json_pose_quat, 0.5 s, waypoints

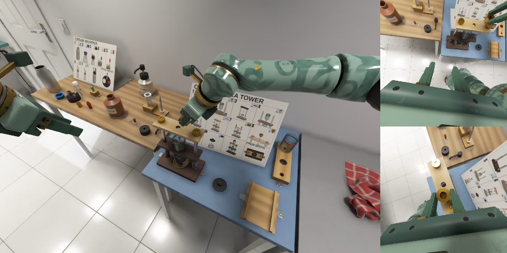R 506 -19 310, 31 39 -86, 79 -61 1, 31. L 412 263 388, 38 -32 -87, -62 -78 1, 42. Base. Head -4 45. Camera 126 -5 662, 70 -5 -71, -7 -100 0
{"right": {"position": [0.506, -0.019, 0.310], "rotation": [0.112, -0.866, -0.426, -0.235], "gripper": 0.031}, "left": {"position": [0.412, 0.263, 0.388], "rotation": [0.090, 0.913, -0.316, 0.240], "gripper": 0.042}, "base": [0.000, 0.000, 0.000], "head": [-0.067, 0.794]}

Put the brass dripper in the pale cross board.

{"right": {"position": [0.506, -0.017, 0.308], "rotation": [0.112, -0.867, -0.424, -0.238], "gripper": 0.021}, "left": {"position": [0.412, 0.262, 0.388]}, "head": [-0.065, 0.795]}
